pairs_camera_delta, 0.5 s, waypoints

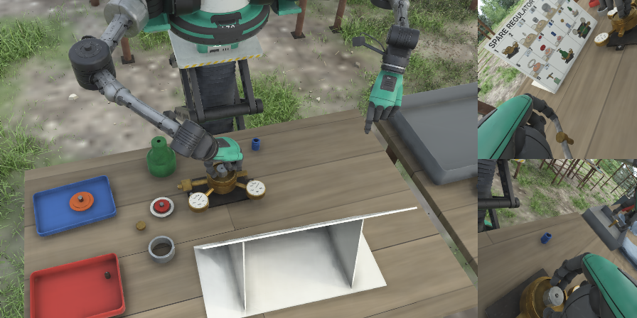R -44 25 1143, -4 65 76, 77 -47 44, 32, tips 15 24 124, 24 70 125, 7 70 125, -10 40 66, -21 39 60. L 348 -105 1205, -4 64 77, 32 -72 61, 43, tips 15 -8 125, 15 -85 125, 6 -45 63, -10 -43 56, -22 -42 51. Base. Camera 982, 4 -64 -76

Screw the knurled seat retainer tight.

R: position x=+1 y=-1 z=-1 rotation rx=+1.0 ry=-11.1 rz=-12.7 grip=+1 thumb thumb_x=+0 thumb_y=+0 thumb_z=+0 middle middle_x=+0 middle_y=+0 middle_z=+0 ring ring_x=+0 ring_y=+0 ring_z=+0 little little_x=+0 little_y=+0 little_z=+0 | L: position x=+0 y=+0 z=+0 grip=-15 thumb thumb_x=+1 thumb_y=-13 thumb_z=+0 index index_x=+2 index_y=+12 index_z=+0 middle middle_x=+0 middle_y=+0 middle_z=+0 ring ring_x=+0 ring_y=+0 ring_z=+0 little little_x=+1 little_y=+1 little_z=+0 | base forward=+0 left=+0 turn_left=+0.0
